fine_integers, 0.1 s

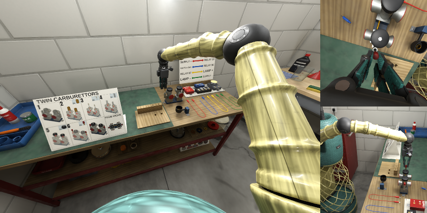R 917 23 169, 1 0 -100, -94 -33 -1, 14. Camera 136 4 591, 77 4 -63, 6 -100 0
91693,2255,16897,-25565,18189,-63,1433

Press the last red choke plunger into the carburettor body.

91658,2257,16924,-25559,18183,-68,761
